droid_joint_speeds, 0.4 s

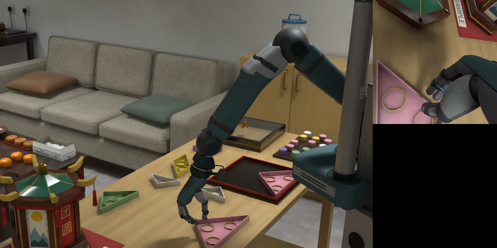R joints -74 41 106 18 0, 181 488 62, -11 -36 -93, 25 89 -38, 14, tips 15 33 124, 21 61 125, 5 61 125. Torso joints 618. Base. Camera -999 1151 834, 84 -44 -33, -46 -89 1

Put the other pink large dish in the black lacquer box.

[0.01, 0.18, -0.04, -0.14, -0.01, 0.86, 0.000, 0.000, 0.000, 0.000, 0.000, 0.000, 0.000, 0.000, 0.000, 0.000, 0.000, 0.000, 0.000]
